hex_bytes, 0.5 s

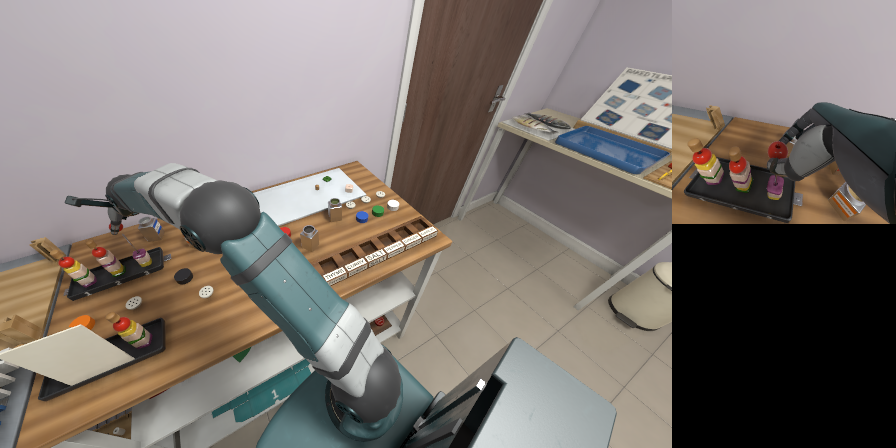R -605 486 498, -54 82 -20, -34 0 94, 13, tips 16 28 124, 15 67 125, 7 45 63. Base. Head -42 44. Camera 1521, 0 69 72, 100 0 0

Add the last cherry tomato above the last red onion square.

7437EB8E0800800800FFF800800800800800800800800800800800800800800
